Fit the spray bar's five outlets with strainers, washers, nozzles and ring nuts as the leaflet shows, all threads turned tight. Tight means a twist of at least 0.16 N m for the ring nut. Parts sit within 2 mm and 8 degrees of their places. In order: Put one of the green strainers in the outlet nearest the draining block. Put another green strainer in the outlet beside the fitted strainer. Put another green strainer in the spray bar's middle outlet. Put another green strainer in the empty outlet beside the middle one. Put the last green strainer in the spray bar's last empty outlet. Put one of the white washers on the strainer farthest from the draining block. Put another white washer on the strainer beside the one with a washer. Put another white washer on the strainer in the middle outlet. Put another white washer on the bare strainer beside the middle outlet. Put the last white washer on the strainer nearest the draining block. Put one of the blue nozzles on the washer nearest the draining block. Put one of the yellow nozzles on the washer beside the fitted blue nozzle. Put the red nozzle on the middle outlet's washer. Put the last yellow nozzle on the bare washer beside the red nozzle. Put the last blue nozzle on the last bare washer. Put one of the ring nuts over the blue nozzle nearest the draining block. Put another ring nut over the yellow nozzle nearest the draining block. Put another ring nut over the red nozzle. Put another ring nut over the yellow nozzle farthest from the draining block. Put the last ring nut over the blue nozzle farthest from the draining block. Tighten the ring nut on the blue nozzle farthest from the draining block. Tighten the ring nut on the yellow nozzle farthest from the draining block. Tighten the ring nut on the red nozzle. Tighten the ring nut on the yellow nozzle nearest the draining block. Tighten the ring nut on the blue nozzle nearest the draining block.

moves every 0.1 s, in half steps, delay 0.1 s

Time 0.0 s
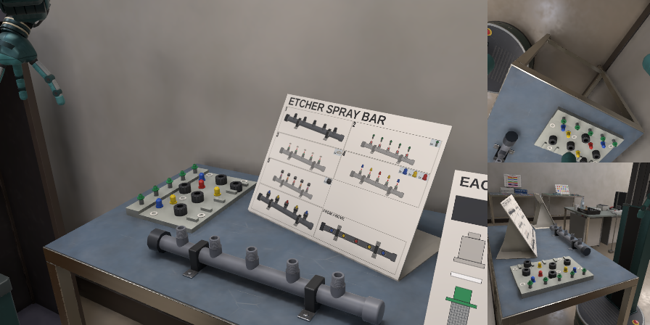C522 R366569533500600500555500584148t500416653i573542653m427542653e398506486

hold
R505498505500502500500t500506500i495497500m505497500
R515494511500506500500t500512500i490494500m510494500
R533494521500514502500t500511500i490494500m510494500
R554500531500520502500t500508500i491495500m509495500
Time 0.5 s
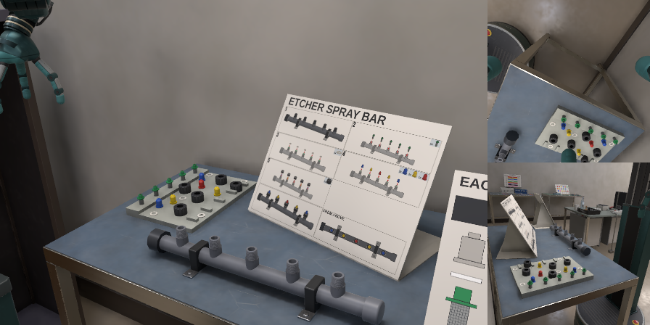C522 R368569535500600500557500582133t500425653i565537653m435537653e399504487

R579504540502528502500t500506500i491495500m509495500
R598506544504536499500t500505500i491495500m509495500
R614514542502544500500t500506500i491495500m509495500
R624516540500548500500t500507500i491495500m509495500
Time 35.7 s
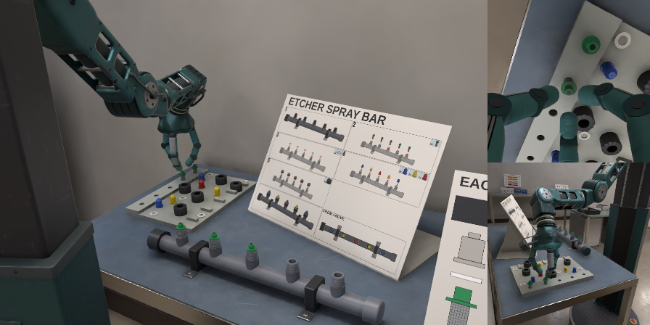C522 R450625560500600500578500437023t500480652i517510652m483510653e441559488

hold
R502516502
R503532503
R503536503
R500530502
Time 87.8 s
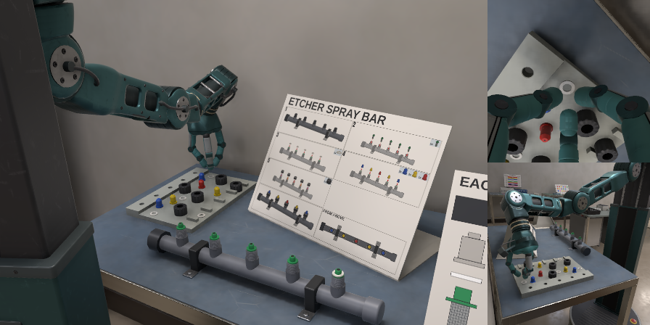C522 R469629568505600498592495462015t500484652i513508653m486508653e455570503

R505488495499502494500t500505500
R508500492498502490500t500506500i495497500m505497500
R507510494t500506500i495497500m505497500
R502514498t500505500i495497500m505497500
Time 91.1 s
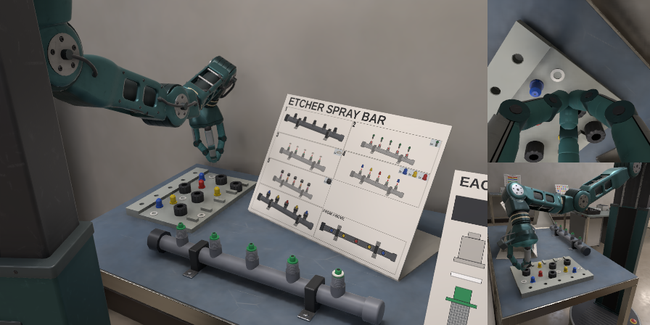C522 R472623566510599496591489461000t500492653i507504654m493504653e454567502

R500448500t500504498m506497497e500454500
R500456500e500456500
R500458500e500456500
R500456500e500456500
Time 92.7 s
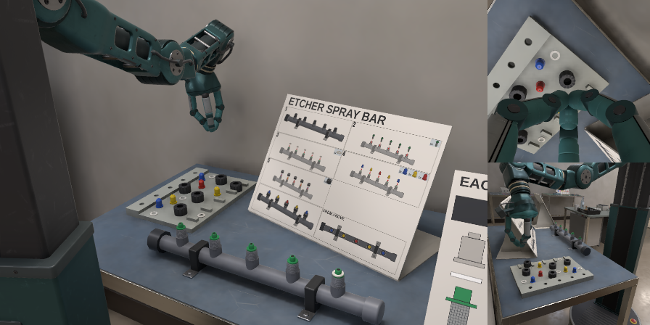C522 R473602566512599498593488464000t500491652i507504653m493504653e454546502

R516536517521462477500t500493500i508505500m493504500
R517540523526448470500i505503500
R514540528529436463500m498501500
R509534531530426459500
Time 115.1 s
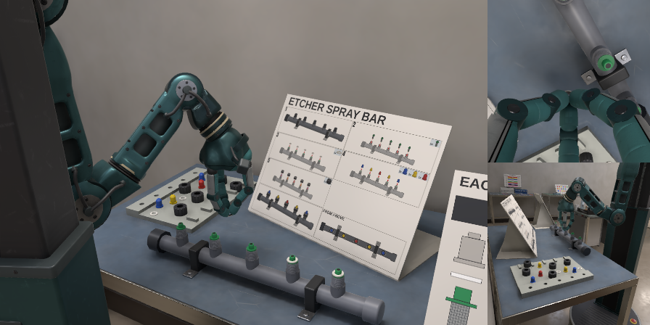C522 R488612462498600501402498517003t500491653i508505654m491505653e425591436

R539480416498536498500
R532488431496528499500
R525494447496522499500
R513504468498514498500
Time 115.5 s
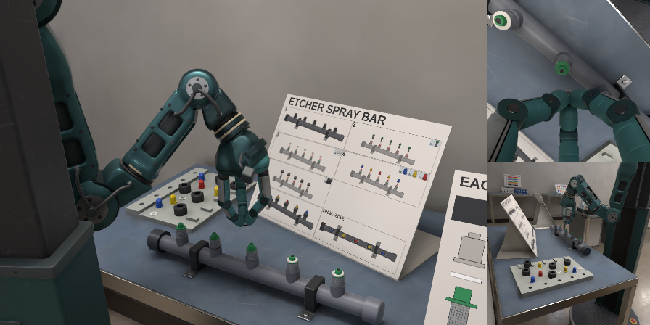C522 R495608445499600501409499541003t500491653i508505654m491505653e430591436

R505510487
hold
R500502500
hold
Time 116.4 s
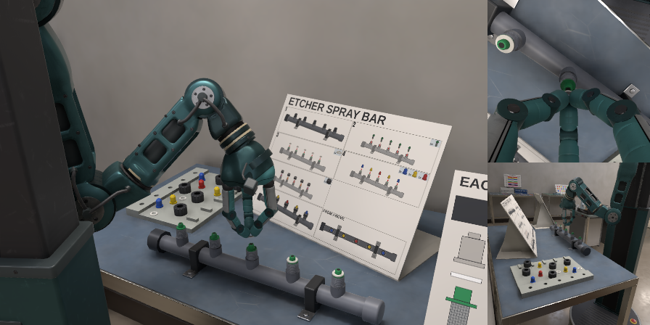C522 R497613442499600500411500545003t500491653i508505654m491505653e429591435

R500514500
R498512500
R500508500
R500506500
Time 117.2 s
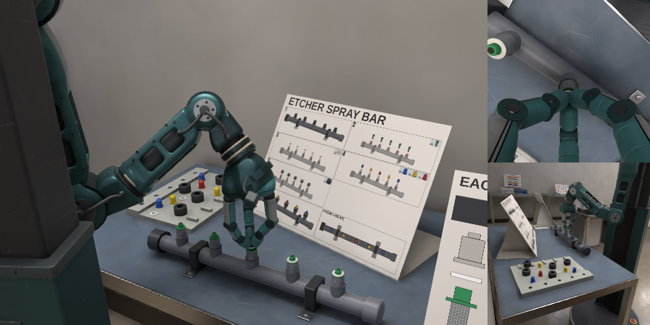C522 R497617442500600500411500545003t500491653i508505654m491505653e426591434

R500500500500504500500t500503497i494497495m506496496
R500500500500506500500t500498499i500500498m501499498
R500498500t500495500i504502499m497502499
R500492500500502500500t500495501
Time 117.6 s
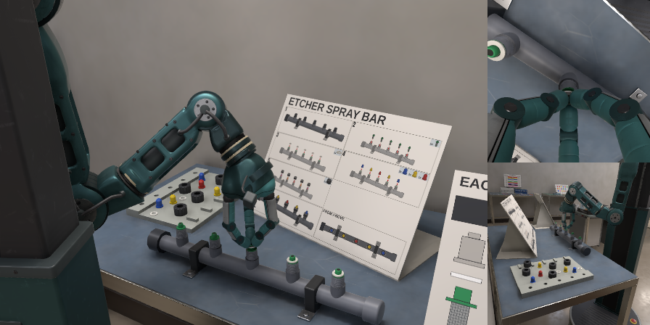C522 R497617442500600500412500547004t500490652i509505653m491505652e426591435

R500484500i504502500
R500476500t500499500i502501500
R500472500
R500482500
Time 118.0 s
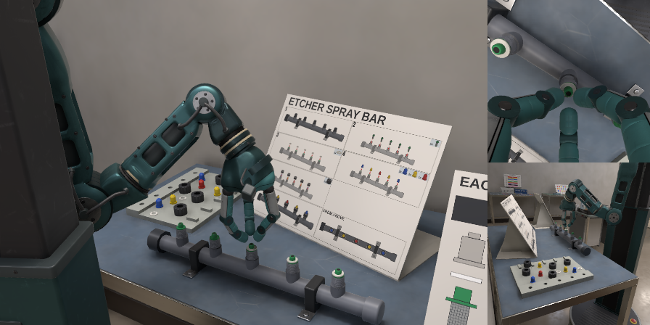C522 R497613442500600500412500548012t500486653i512507652m488507652e428591435

hold
hold
R496494509500498500500t500499500i501500500m499501500
R492490520500494500500
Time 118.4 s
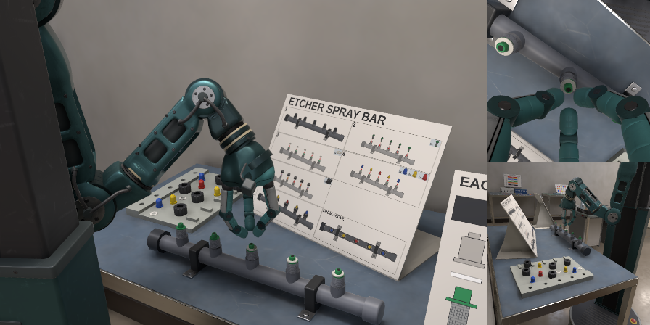C522 R497612442500600500412500548012t500486652i513507652m488507652e429591435

R484494536500484500500t500499500
R473500555500476502500
R464506576500468502500
R457510592500462502500
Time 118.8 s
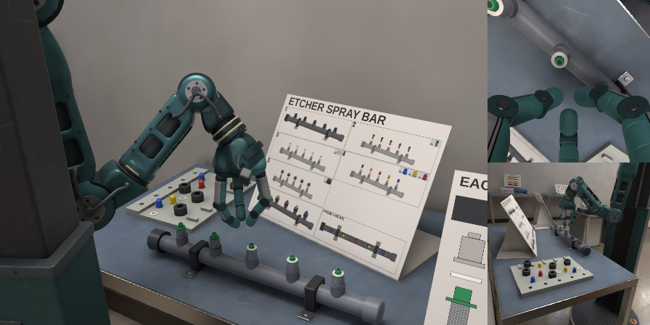C522 R493611452499600500407499535014t500485652i513508652m487508652e428591436

R451514601502456502500
R450516605502454502500
R449518610503452503500
R449518610501454504500
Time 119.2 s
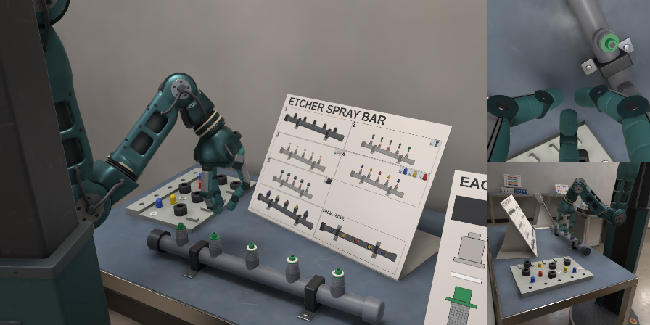C522 R483613471499600499400499508014t500485652i513508652m487508652e425591436

R449520612501456504500
R449520612503458503500
R449522610503460503500
R449522610502464502500
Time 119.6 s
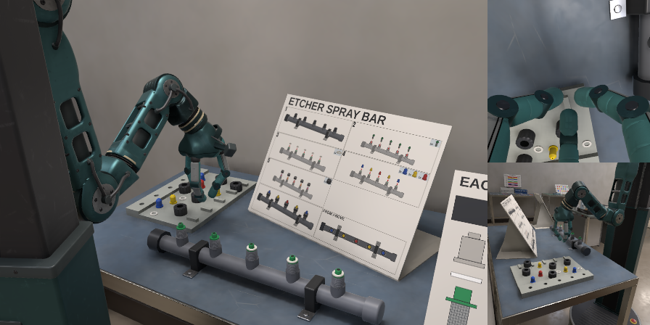C522 R470618497497600498404497471014t500485652i513508652m487508652e427591441

R449524610502466502500
R449524610500468502500
R454524598501474504500
R460522587503480503500
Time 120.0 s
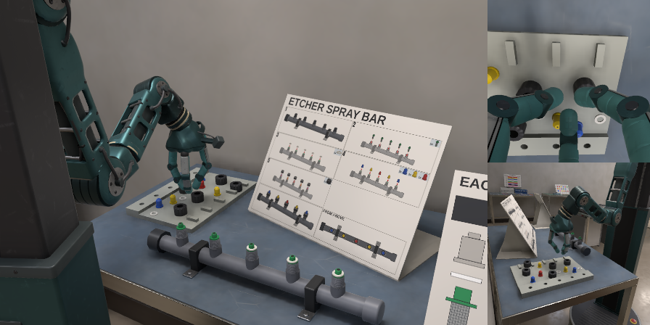C522 R460623517497600497413496451014t500485652i513508652m487508652e428589452

R470520568502486502500
R476516550502488502500
R486514530
R495514513
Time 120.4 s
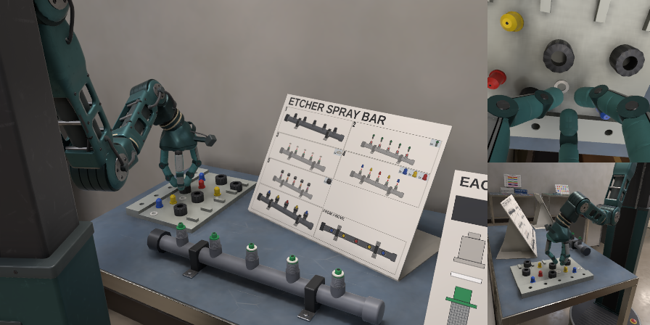C522 R453627533495600497420494440014t500485652i513508652m487508652e428586462

R498510502500500500500
hold
hold
R502514502
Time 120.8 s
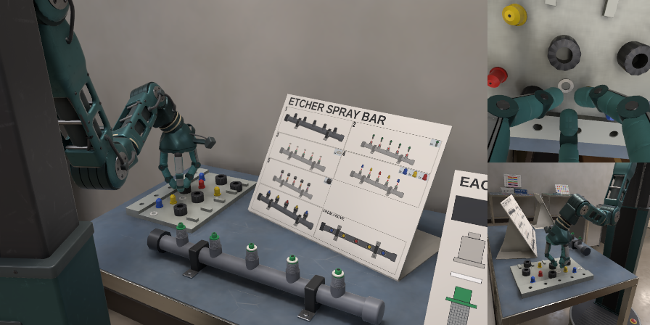C522 R452629534495600497420494440014t500485652i513508652m487508652e428586463

R502528502
R502532500
R500526500
R500518500
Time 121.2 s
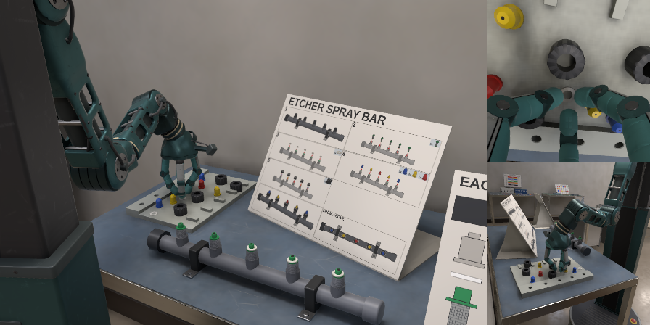C522 R453634534495600497420494440014t500485652i513508652m487508652e428586462

R500512500
hold
hold
Rt500501501i498499500m502499500
Rt500503501i496498500m504498500
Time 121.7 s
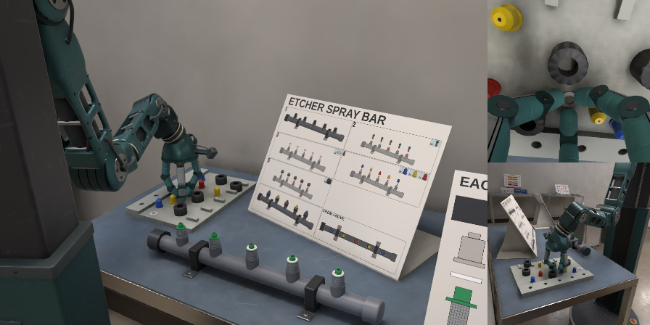C522 R453636534496600497420495440013t500486652i513508652m487508652e428586462

Rt500504501m504498500
Rt500505500i496498500m504497500
Rt500506500i496498500m504497500
Rt500506499i496497500m505497500
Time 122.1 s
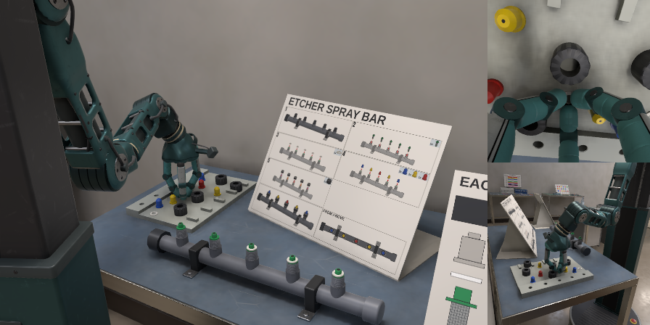C522 R453636535496600498420495440005t500489653i510505653m491505653e428586462

Rt500502499i498499499m502499499
Rt500503497i494496496m506497496
Rt500505497i492495495m508496495
R497502497
R497498497
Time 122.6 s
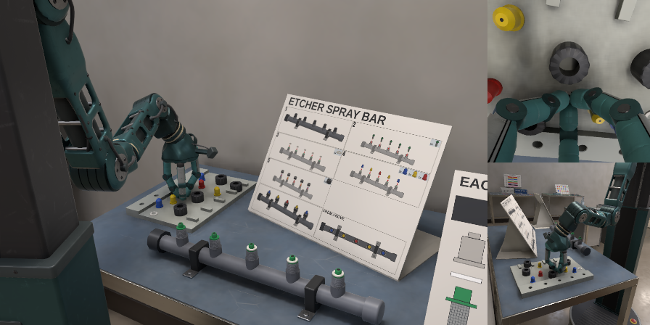C522 R453636535496600497420495440003t500491652i509505653m491505653e428586462

R498488498
R500478500
R500472502
R500472500
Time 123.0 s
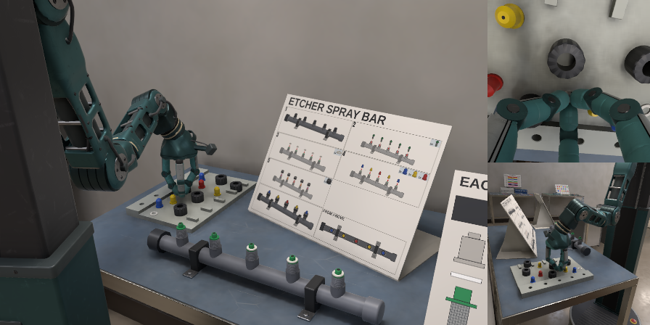C522 R453633534496600497420495440003t500491653i509505653m491505653e428586462

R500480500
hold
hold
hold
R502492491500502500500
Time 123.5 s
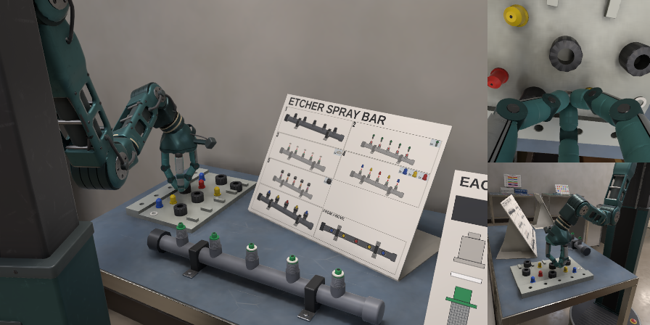C522 R453629534495600497420495440003t500491653i509505653m491505653e428586463

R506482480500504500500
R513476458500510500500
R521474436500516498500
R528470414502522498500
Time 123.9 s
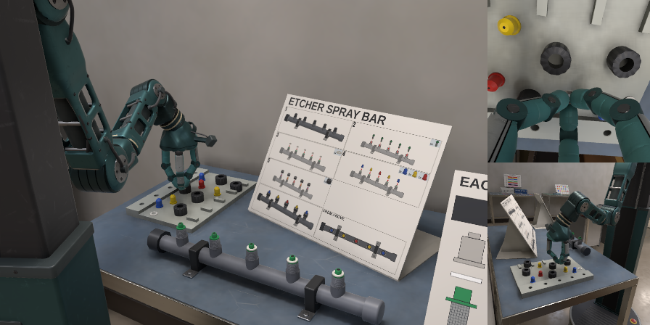C522 R454626530495600497418495443003t500491653i509505653m491505653e428587460

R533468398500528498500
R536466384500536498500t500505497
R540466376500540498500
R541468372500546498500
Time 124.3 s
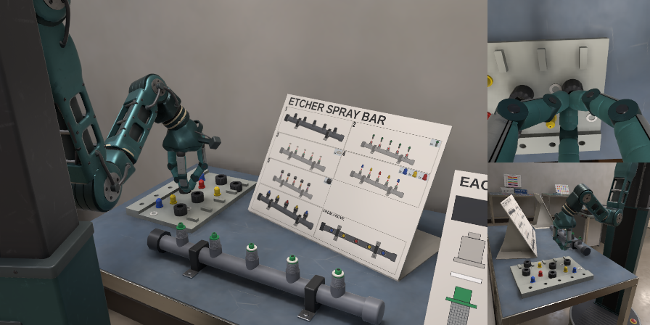C522 R461619509497600499408497461000t500493652i507504652m493504652e427590447

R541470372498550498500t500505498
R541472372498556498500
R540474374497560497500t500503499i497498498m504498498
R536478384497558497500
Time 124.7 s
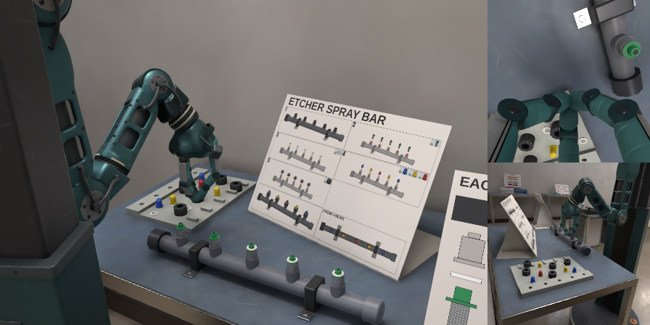C522 R470612481498600501400498497000t500493652i507504652m493504652e423591435

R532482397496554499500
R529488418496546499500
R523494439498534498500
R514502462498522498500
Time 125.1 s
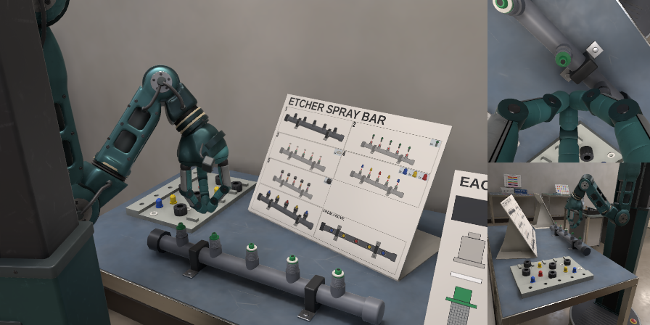C522 R477608459499600501406499535000t500492652i507504652m493504652e421591433

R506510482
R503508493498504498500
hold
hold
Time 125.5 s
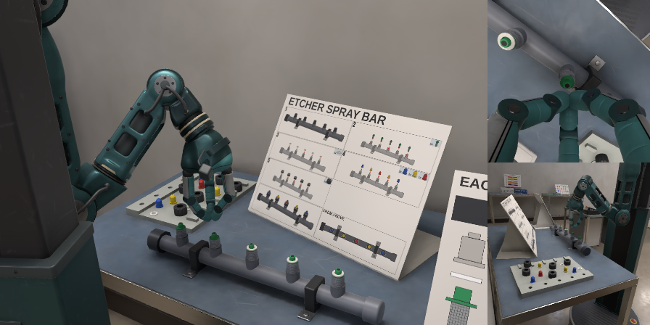C522 R479609454500600501411500545000t500492652i507504652m493504652e420591432

hold
R496496511500492500500t500502499m503498498
R493492524500482502500t500499499i500500499m500500499
R485498544500466502500t500495500i504502500m496502500
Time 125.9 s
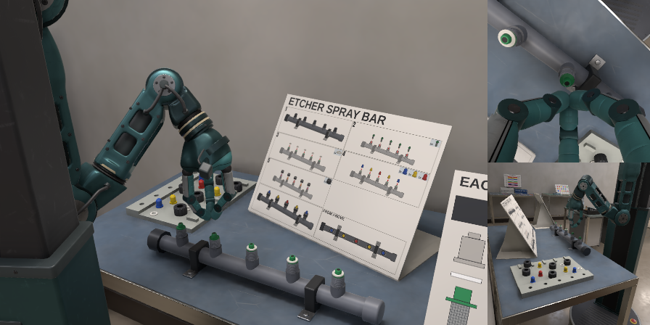C522 R479609455500600500409500542000t500492652i507504652m493504652e420591432

R480506566500450502500t500494500i505503500m495503500
R472516588500436502500
R468524603500424502500
R462532617501418504500
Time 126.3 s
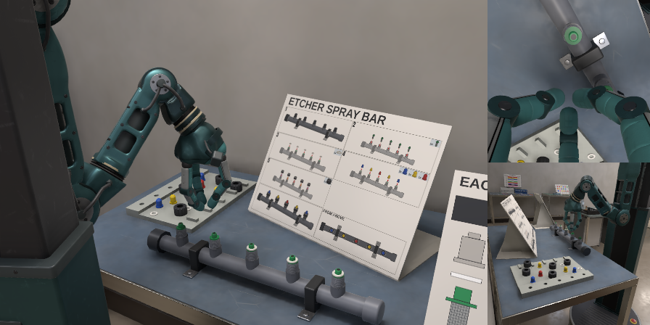C522 R473611471498600499400498503011t500486652i512507652m488507652e421591432

R460536624503418503500
R461538628503420503500
R460540626501424504500
R464538615501434504500
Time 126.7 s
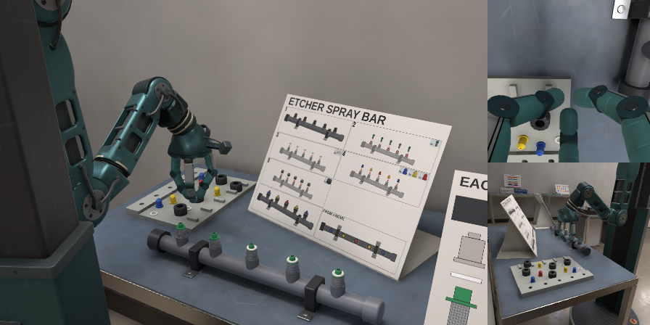C522 R465619497497600497416496446012t500486652i512507652m488507652e424591437

R469536599503446503500
R476530577502460502500
R482526557502472502500
R489522533502484502500
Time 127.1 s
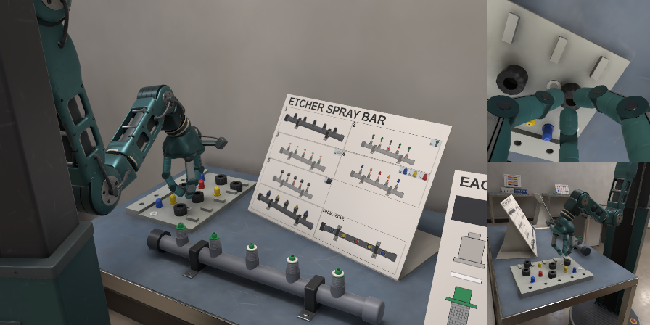C522 R458626516497600495441494419012t500486652i512507652m488507652e427590446

R495518515502492502500
R499510504
hold
hold
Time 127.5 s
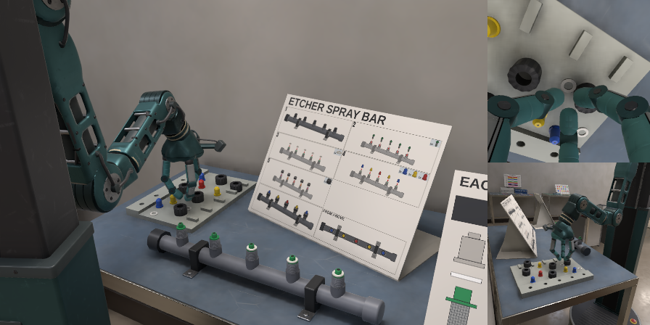C522 R457629519497600496446494416012t500486652i512507652m488507652e427590448

hold
R500490500500502498500t500504500i497498500m504498500
R502482500502506498500
R505480497503520497500t500505500i497498500m504498500
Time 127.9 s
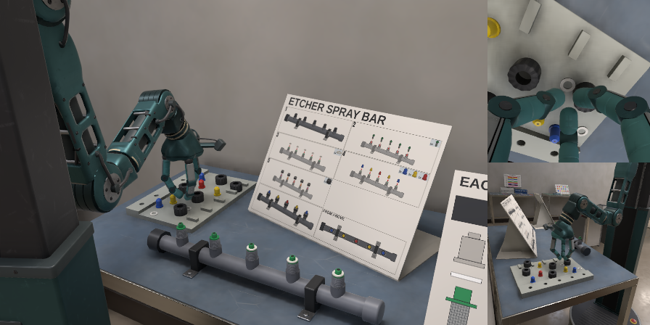C522 R457628519497600496445495417008t500488652i511507652m489506652e427590448

R507488494503532497500t500504500i496498500m504498500
R507502494503534497500t500504500m504498500
R507514496503530495500t500504500i496498500m504498500
R503518497503518497500t500504500i496497500m504498500
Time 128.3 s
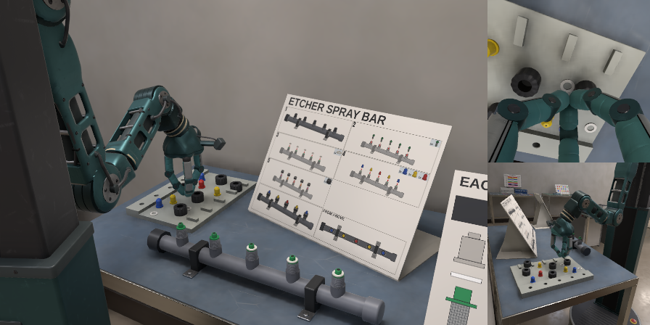C522 R459627518499600499429499430001t500492653i508505653m493504653e427590448

R500516500t500504498i495497498m505497497
Rt500506497i494496496m507496496
Ri494496496m507496496
hold
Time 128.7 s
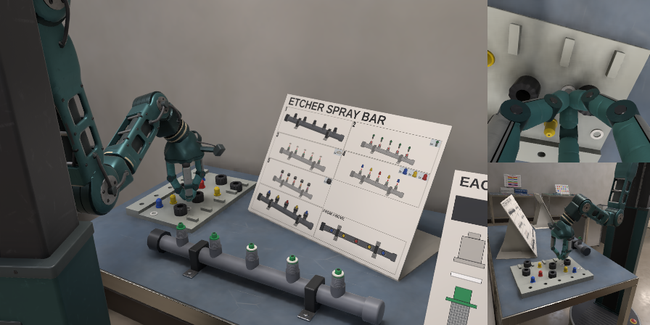C522 R459629518500600501425500434000t500493653i507504653m493504653e426590447

hold
R502516498
R502530498
R500530498
R500522500
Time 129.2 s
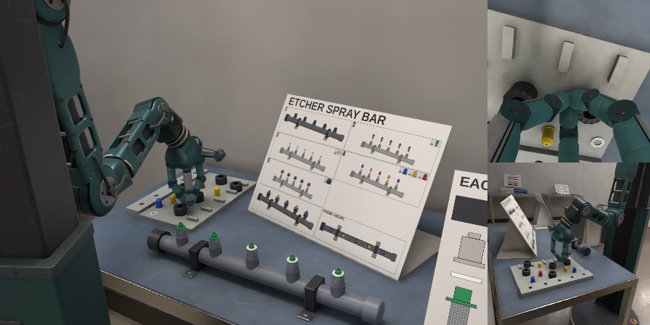C522 R459633518499600500425500434000t500493653i507504653m493504653e426590446

R500516502
R502512502
R506508501
R513508503t500505497i495497497m506497497
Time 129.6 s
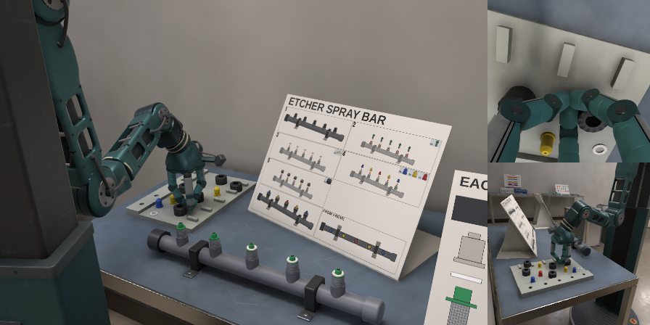C522 R459635518499600501425500434000t500493653i507504653m494504653e426590445

R517508504
R517504504t500506497i493496496m508496496
R513500501t500507497i492495496m509495496
R506496501m509495495
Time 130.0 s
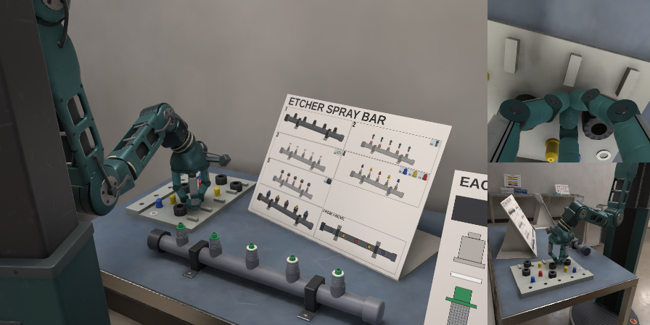C522 R462636519499600501425500434000t500493653i507504653m494504653e426590446

R502486500t500508497m510494495
R500476500i491495495
R500470500t500508496
R500468500
